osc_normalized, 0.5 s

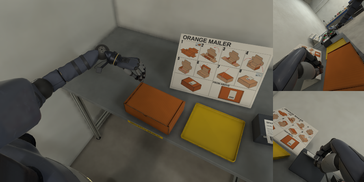R 624 -514 942, 76 30 -57, 53 21 82, 0, tips 15 40 124, 21 53 125, 4 54 125, -13 51 123, -27 51 110. L 612 109 1022, 10 -49 -87, -16 85 -50, 0, tips 15 -43 125, 21 -53 126, 4 -51 125, -13 -51 122, -27 -53 109. Base. Camera 111 -223 1675, 51 37 -78, 51 -86 -7

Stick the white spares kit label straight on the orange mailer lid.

[0.001, -0.002, 0.273, 0.000, 0.000, 0.000, 0.99, 0.000, 0.000, 0.000, 0.000, 0.000, 0.000, 0.000, 0.000, 0.000, 0.000, 0.000, 0.000, 0.000, 0.000, 0.000, 0.000, 0.000, 0.000, 0.000, 0.000, 0.000, 1.00, 0.000, 0.000, 0.000, 0.000, 0.000, 0.000, 0.000, 0.000, 0.000, 0.000, 0.000, 0.000, 0.000, 0.000, 0.000, 0.000, 0.000, 0.000]
